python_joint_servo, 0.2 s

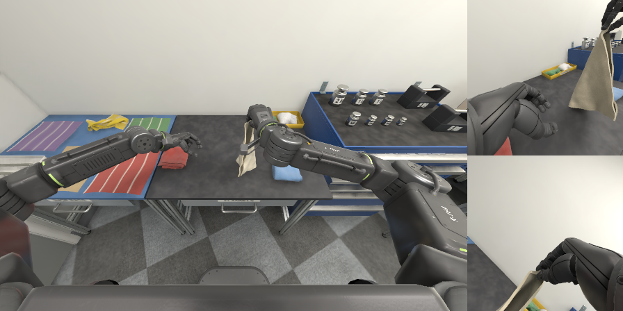R joints 63 40 -71 127 0 -73 73, 552 -55 1124, 65 14 -74, 73 16 67, 0, tips 12 33 105, 19 41 105, 7 44 107, -9 36 47, -19 35 43. L joints 63 59 -77 105 82 -32 36, 534 141 995, -10 -57 -82, -96 26 -6, 27, tips 13 -20 104, 20 -59 105, 5 -59 105, -8 -34 55, -18 -33 50. Torso joints 782. Base. Head 0 50. Camera 131 1 1448, 64 0 -77, 0 -100 0
right.servo_j([1.099, 0.702, -1.243, 2.225, -0.006, -1.278, 1.277])
right.gripper.move(0.000)
right.move_thumb(0.012, 0.033, 0.105)
right.move_index(0.019, 0.041, 0.105)
right.move_middle(0.007, 0.044, 0.107)
right.move_ring(-0.009, 0.036, 0.047)
right.move_little(-0.019, 0.035, 0.043)
left.servo_j([1.100, 1.036, -1.336, 1.836, 1.434, -0.562, 0.634])
left.gripper.move(0.027)
left.move_thumb(0.013, -0.020, 0.104)
left.move_index(0.020, -0.059, 0.105)
left.move_middle(0.005, -0.059, 0.105)
left.move_ring(-0.008, -0.034, 0.055)
left.move_little(-0.018, -0.033, 0.050)
torso.move(0.782)
base.move(0.000, 0.000, 0.000)
head.move(-0.001, 0.874)

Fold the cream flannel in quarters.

right.move_thumb(0.014, 0.051, 0.099)
right.move_index(0.017, 0.032, 0.101)
right.move_middle(0.004, 0.034, 0.102)
right.move_ring(-0.009, 0.035, 0.047)
right.move_little(-0.018, 0.035, 0.043)
left.servo_j([1.037, 1.032, -1.315, 2.041, 0.830, -0.669, 1.188])
left.gripper.move(0.026)
left.move_thumb(0.013, -0.020, 0.105)
left.move_index(0.020, -0.058, 0.106)
head.move(0.001, 0.874)
